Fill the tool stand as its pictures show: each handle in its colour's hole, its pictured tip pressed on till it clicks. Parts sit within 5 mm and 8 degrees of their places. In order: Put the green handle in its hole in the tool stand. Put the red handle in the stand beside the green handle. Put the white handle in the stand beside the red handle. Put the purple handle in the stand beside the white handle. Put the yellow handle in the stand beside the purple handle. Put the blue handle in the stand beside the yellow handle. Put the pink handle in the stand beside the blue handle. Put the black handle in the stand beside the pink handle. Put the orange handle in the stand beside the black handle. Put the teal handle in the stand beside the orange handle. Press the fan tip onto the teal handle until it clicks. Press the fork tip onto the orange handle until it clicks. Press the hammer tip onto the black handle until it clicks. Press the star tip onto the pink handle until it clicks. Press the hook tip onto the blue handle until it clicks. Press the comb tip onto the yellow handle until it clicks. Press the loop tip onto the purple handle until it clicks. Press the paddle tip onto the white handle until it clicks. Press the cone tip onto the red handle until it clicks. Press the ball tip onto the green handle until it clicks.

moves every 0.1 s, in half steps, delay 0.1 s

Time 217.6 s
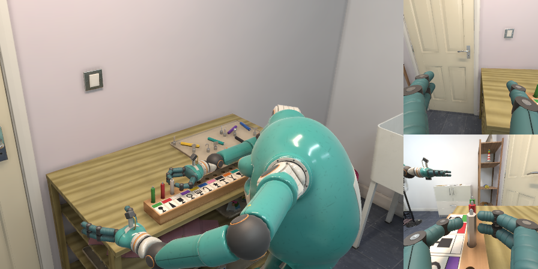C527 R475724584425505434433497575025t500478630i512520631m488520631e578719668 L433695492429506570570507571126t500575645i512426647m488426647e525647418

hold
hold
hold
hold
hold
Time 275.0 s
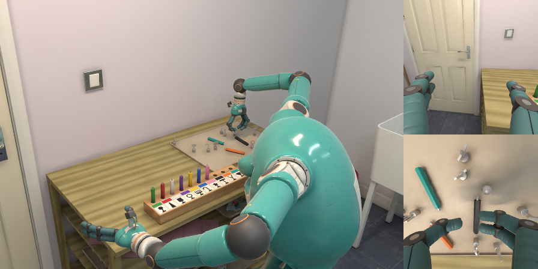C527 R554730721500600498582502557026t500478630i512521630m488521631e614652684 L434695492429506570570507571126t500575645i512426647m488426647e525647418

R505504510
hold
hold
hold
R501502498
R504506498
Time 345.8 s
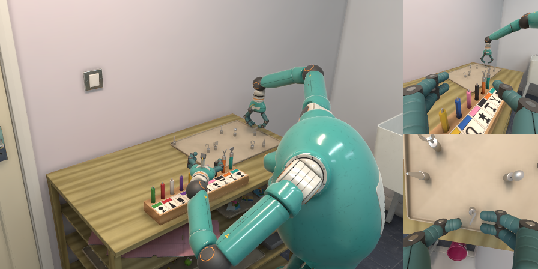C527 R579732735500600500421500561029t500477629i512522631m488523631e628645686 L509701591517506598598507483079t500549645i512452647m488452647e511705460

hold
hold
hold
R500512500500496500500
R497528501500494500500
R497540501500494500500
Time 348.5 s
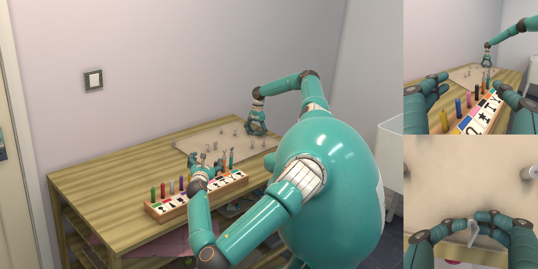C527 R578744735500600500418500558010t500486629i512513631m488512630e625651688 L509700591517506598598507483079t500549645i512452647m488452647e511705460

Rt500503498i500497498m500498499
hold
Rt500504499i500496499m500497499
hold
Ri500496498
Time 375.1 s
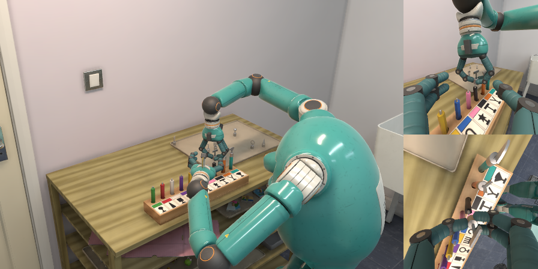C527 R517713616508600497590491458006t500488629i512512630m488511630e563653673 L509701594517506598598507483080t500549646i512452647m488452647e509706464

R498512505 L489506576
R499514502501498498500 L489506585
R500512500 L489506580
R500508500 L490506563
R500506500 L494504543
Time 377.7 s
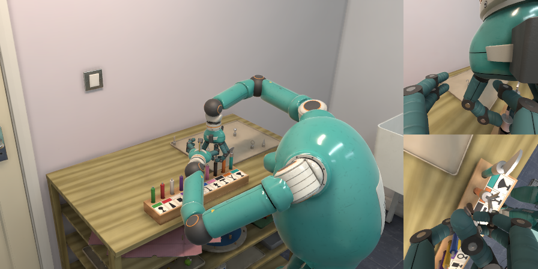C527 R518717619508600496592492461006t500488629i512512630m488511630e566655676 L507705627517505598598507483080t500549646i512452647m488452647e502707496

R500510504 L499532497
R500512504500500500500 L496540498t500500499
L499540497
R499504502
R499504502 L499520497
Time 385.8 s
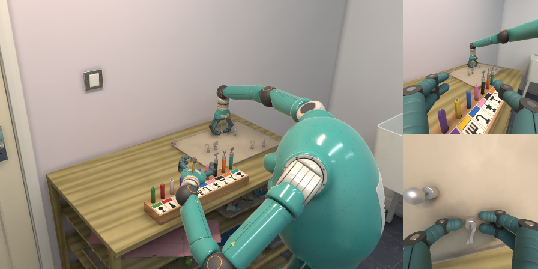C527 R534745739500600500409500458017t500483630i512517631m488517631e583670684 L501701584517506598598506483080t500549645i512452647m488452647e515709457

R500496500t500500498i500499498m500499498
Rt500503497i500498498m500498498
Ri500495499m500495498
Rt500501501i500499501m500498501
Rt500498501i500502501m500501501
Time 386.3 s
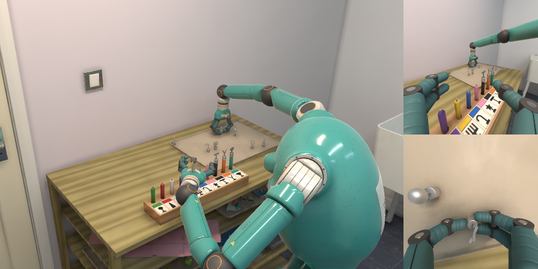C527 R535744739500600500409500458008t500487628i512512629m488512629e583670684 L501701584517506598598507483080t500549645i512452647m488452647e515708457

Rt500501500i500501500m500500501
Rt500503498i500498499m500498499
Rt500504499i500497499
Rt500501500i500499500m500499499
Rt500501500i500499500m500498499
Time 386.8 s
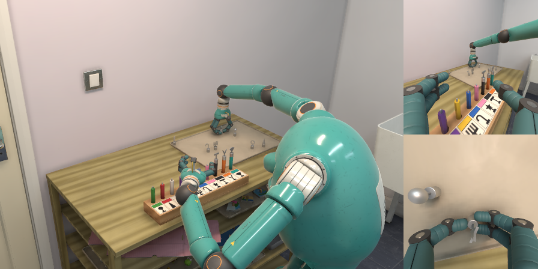C527 R535744739500600500409500458008t500488628i512513629m488512630e583670684 L501701584517506598598507483080t500549645i512452647m488452647e515708457

Ri500498500
R500498500t500502499
R500486500t500503499
R500470500i500498499m500497499e507474503
R500450500
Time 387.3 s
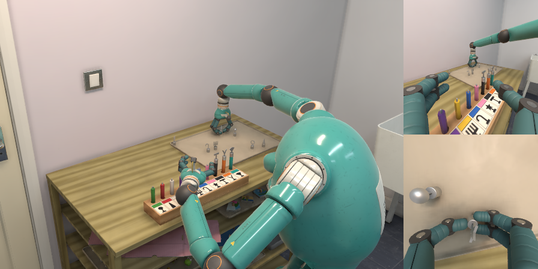C527 R534742739500600500409500458007t500488628i512512630m488512630e584667685 L501701584517506598598506483080t500549645i512452647m488452647e515708457

R500432500t500503499i500497499
R500420496500498500500
R498416490500496500500
R495422476500490500500
R492432459498484499500i500496498m500496499
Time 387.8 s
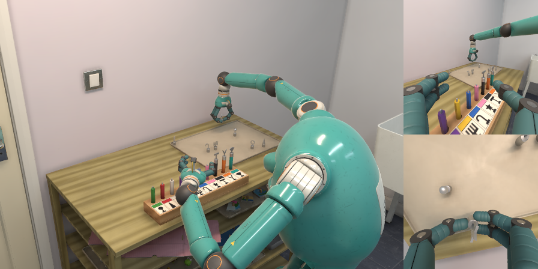C527 R534722737500600500410500456007t500488629i512512630m488512630e590655686 L501701584517506598598507482080t500549645i512452647m488452647e515708457

R489450441498476499500t500503498
R486468422499468497500e536466503
R482476402499460497500
R477476387496452498500t500504498
R476476376496446498500
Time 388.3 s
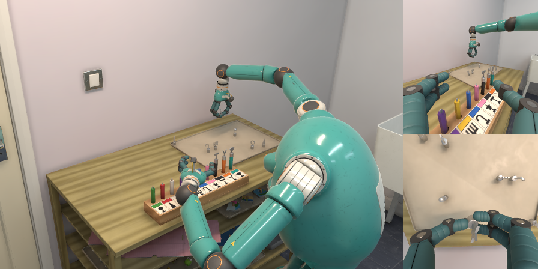C527 R530711717501600500427501432006t500488628i512512630m488511630e599647687 L501701584517506598598506482080t500549645i512452647m488452647e515709457

R475478369496442498500
R473478368496440498500e485486495
R474478371496438498500e476488494
R475480369495438498500e468492493
R475484369495440498500
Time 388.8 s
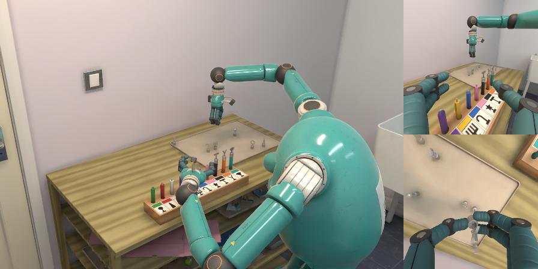C527 R523705681503600499475500403006t500488628i512512630m488511630e595644686 L501701584517506598598507482080t500549645i512452647m488452647e515709457

R473484368495440498500
R472490370495440498500
R474496371494440499500
R474498371496440500500e424500469
R475498373496440500500
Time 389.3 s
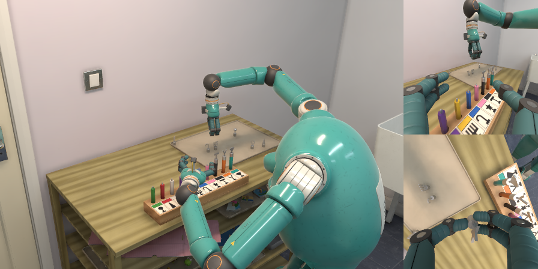C527 R515702645506600498531496405006t500488628i512512630m488511630e577645680 L501701584517506598598506483080t500549645i512452647m488452647e515708457

R474498379494442499500
R478502392494442499500
R481502409494446499500
R486510428494452499500
R489524445496460500500e465512471
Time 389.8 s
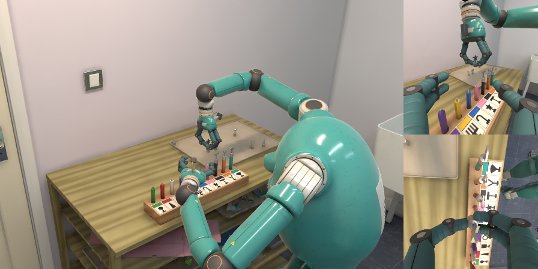C527 R509702616508600497576492435006t500488628i512512630m488511630e558648669 L501701584517506598598506483080t500549645i512452647m488452647e516708457

R493538466496468500500
R495542481497474501500
R500540491497484501500
R501528498497490501500
R500516500
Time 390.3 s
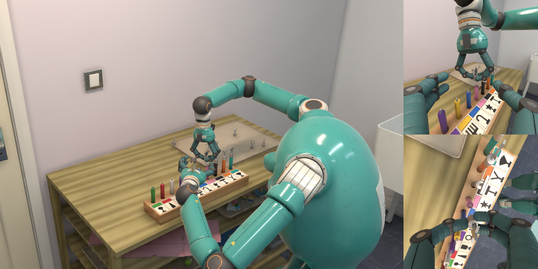C527 R508712609509600496589490456006t500488628i512512630m488511630e554654666 L501701584517506598598506483080t500549645i512452647m488452647e516708457

hold
hold
Rt500503499i500496497m500496498
R501500503 L499500502
R505502509500506500500 L499502517
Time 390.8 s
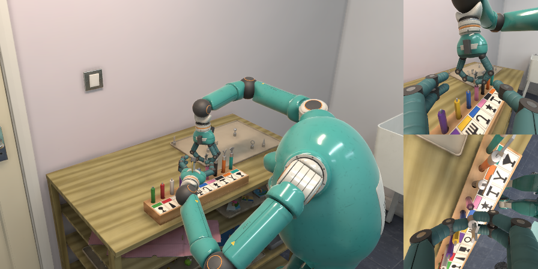C527 R508713609509600496590490457006t500488628i512512630m488511630e554654666 L501701584517506598598507483080t500549645i512452647m488452647e516708457

R507504514503510499500 L497502536
R507508514503510499500 L495504561
R506510511501508498500 L493506580
R503512508 L494506587
R501512503 L493504585
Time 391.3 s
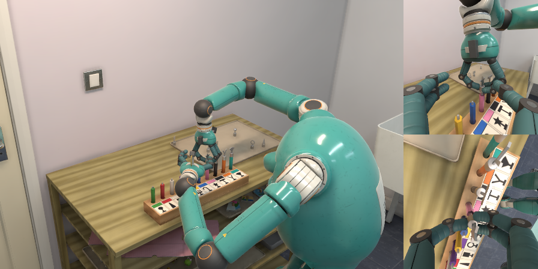C527 R510715612509599496586490450006t500488629i512512630m488511630e556655668 L499702601517505598598507482080t500549645i512452647m488452647e508709473

R500510500 L494504567
R500508500 L495502546
L499502522
L499500506
hold
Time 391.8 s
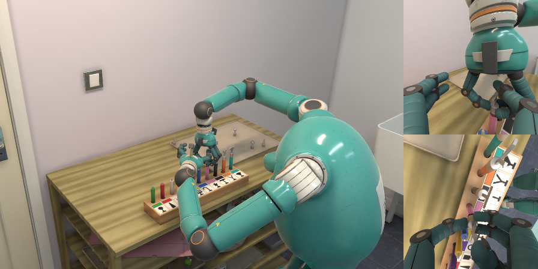C527 R510717612509599496586490450006t500488628i512512629m488511630e556656668 L499703612517506598598507482080t500549645i512452647m488452647e505709483

hold
hold
hold
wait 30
R500502500499500502500 L499500517
R500502500498500504500 L498500534
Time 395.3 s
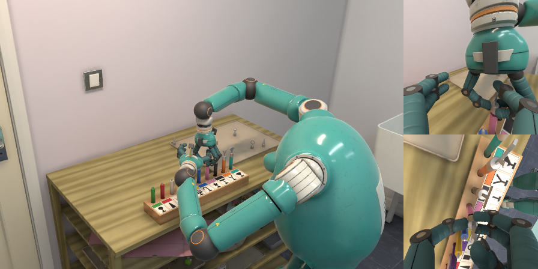C527 R510717612509600496586490451006t500488628i512512629m488511630e556656668 L498703612517506598598507483080t500549645i512452647m488452647e505709483

R500502500498500504500 L498502539
R502502501498500504500 L499504532e492496529
L500508520
L499512506
R500506500 L498516499
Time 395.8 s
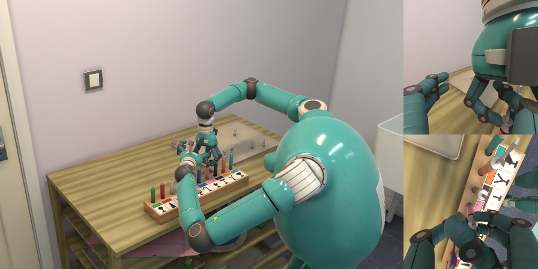C527 R510717612506600495587492451006t500488628i512512629m488511630e558656669 L498704620517506598598507483080t500549645i512452647m488452647e504710491

R500508500 L499522497t500500501
R501510503 L499530497
R500512504 L497538497
L496536498
R499504502i500497500
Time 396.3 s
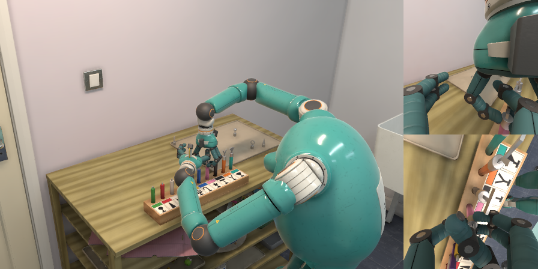C527 R510719612506600495587492451006t500488629i512511629m488511630e558657670 L498707620517505598598504483080t500550646i512452647m488452647e506712491

L501518498
R499502502 L501506498t500499500
L500494500
R500500500 L500484500
L500484500t500499499
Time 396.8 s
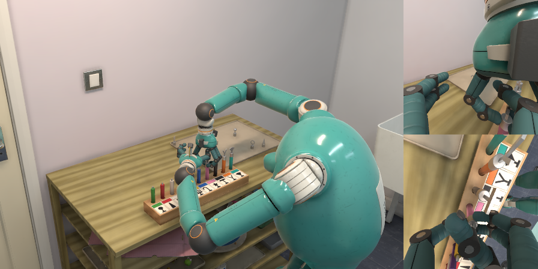C527 R510719612507600495587492451006t500488628i512511630m488511630e558657670 L498706620517507598598505483080t500549646i512452647m488452647e504710490

hold
R498500499
Lt500501500
Rt500503499m500497498 L501500498
R500502500t500501500i500499500m500499500 L503498484
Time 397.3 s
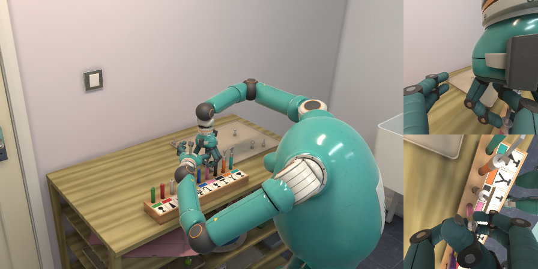C527 R510718612506600495587492451006t500488629i512511630m488511630e557657669 L498704620517506598598507483079t500549645i512452647m488452647e504710490

Rt500499500i500501500m500501500 L503496464
R501506498t500498500i500502500m500502500 L504492441
R503508499t500496500i500504500m500504500 L504490421
R505508498t500495500i500505500m500505500 L500490406
R505502498t500491501i500510500m500510500 L495490397
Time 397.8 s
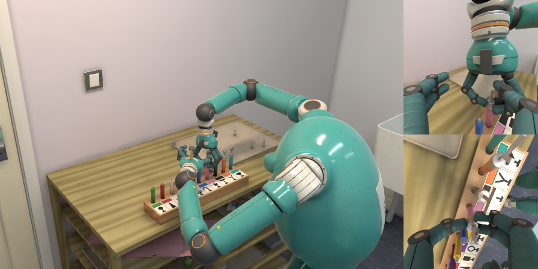C527 R510720612506600495587492451014t500484629i512515630m488515631e558657670 L499702602517506598598507483080t500549645i512452647m488452647e508709474

R503482499i500508500m500508500e500482500 L489492401e537498416
R500460500 L480494411
R498448504 L475496428
R499448508500502500500t500499500 L476500446
R499460526502504501500 L479502463
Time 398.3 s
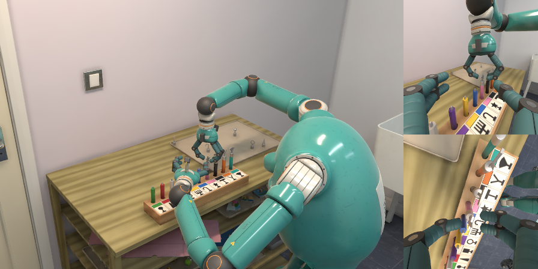C527 R510709612506600495586492450029t500477630i512523630m488523631e559651670 L494700580517506598598507483080t500549645i512452647m488452647e516709457

R499476548502508501500 L486502476
R500488570502512501500 L494502489
R504498589502514501500
R507502604504516502500e560494537
R507504612504518502500e562490534 L499500502
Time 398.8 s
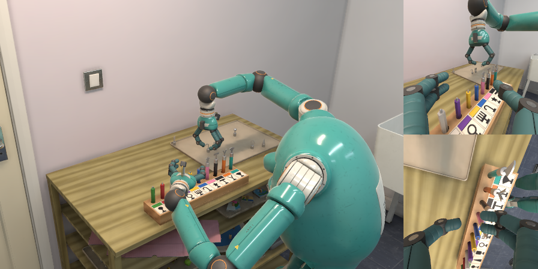C527 R511706633504600496580494440029t500476630i512523630m488523631e570649678 L492701577517506598598506482080t500549645i512452647m488452647e518709455

R507512614504518502500
R507524614504518502500
R507542612504520502500
R507554612503520503500
R507560612503518503500
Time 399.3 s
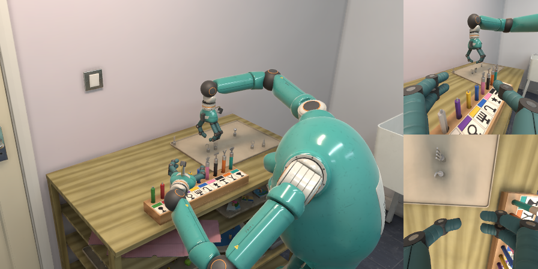C527 R513713661502600498569497428029t500476630i512523630m488523631e582650683 L492701577517506598598506482080t500549645i512452647m488452647e518709455

R506562610503518503500e526516509
R505562594504516502500e517516505
R506558577504512502500e507520503
R503546552502508501500
R502526531501506503500
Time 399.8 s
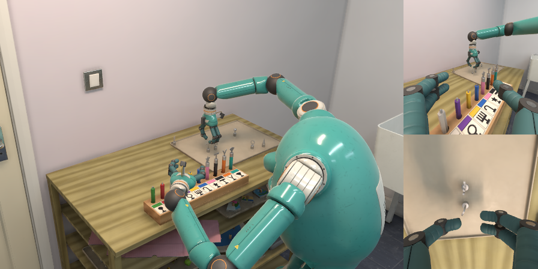C527 R515729687501600500559499419029t500476630i512523630m488523631e588656686 L492701577517506598598506483080t500549645i512452647m488452647e518709455

R501512513
hold
hold
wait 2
R498514499
R497530497500502500500
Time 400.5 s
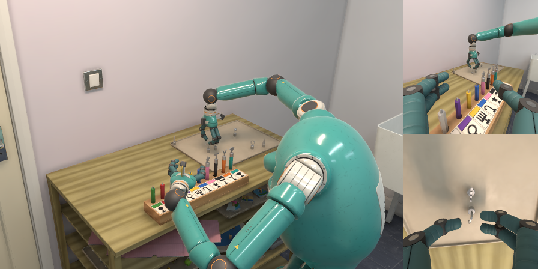C527 R515732689500600500557500418029t500476630i512523630m488523631e588658686 L492701577517506598598506482080t500549645i512452647m488452647e518709455

R499542497
R499544497500502500500
R499542497
R498534499
R500526500
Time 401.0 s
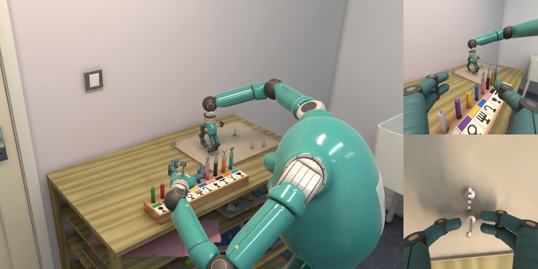C527 R514742689500600500556500417029t500476630i512523630m488523631e586663685 L492701577517506598598506482080t500549645i512452647m488452647e518709455

R500518500
R500510500
hold
Ri500500501
hold
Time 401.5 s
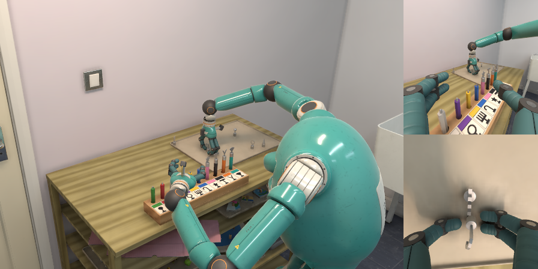C527 R514745689500600500556500417029t500477629i512523630m488523630e586664685 L492701577517506598598506482080t500549645i512452647m488452647e518709455

Rt500504501i500497501m500496501
R502500501t500512501i500489501m500489501
R502494501i500489501m500489501
R502494501t500499500i500499500m500500499
Rt500500498i500499498m500499498
Rt500503497i500497498m500497498
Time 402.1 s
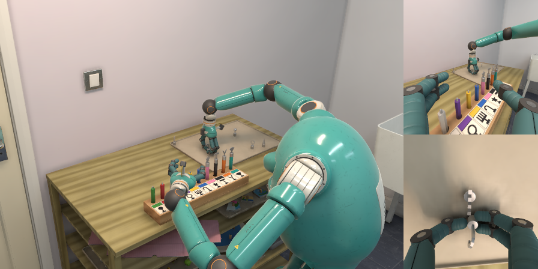C527 R515744689500600500556500417015t500483630i512515630m488516630e587664686 L492701577517506598598506482080t500549645i512452647m488452647e518709455

Rt500501500i500496500m500497501
Rt500503501i500496501m500496501
Rt500499501i500501501m500501501
Rt500502499i500500499m500500499
Rt500502498m500500499
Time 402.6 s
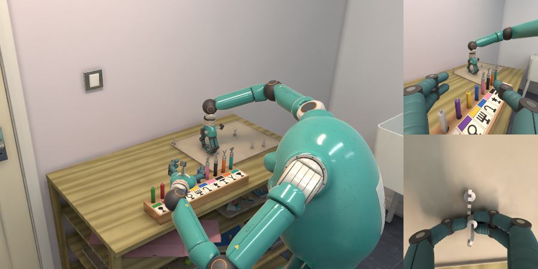C527 R515744689500600500556500417010t500486629i512513630m488513630e587664686 L492701577517506598598506482080t500549645i512452647m488452647e518709455

Rt500504498i500497499m500497499
hold
hold
Ri500497499
R500498500t500503499m500497499
